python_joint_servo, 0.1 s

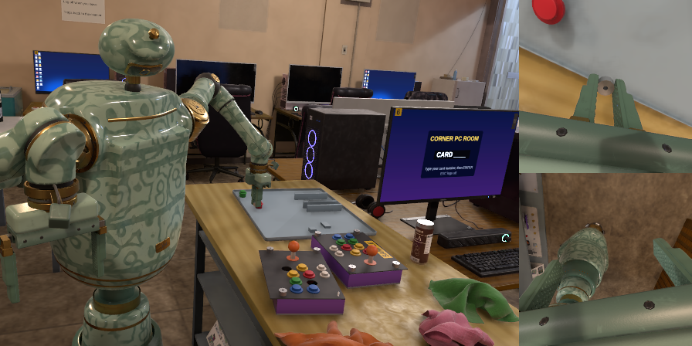R joints -41 77 70 131 157 -146 114, 274 -435 1111, 0 1 -100, -40 -92 -1, 110. L joints 58 119 -99 113 105 -52 -119, 148 588 903, 0 1 -100, 82 -57 0, 19. Torso joints 362. Base. Camera 765 -868 1463, -37 89 -27, 91 41 7
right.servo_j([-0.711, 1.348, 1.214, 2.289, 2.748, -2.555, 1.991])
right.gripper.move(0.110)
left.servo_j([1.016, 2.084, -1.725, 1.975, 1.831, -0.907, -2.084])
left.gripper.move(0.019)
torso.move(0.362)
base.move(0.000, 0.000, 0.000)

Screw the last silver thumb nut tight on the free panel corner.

right.servo_j([-0.710, 1.349, 1.213, 2.288, 2.747, -2.553, 1.990])
left.servo_j([0.963, 2.153, -1.554, 2.064, 1.923, -1.031, -1.945])
left.gripper.move(0.000)
